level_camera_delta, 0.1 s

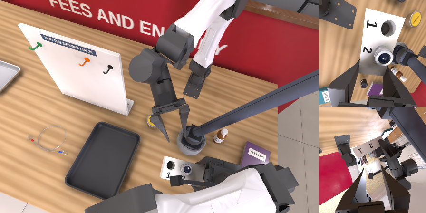R 84 471 188, 31 42 -85, 94 -26 21, 43. L 152 553 102, -7 95 30, 22 -28 93, 60. Camera 661, 7 86 51, 100 -8 0

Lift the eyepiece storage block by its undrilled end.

R509507468490488506501 L497491497505506501490
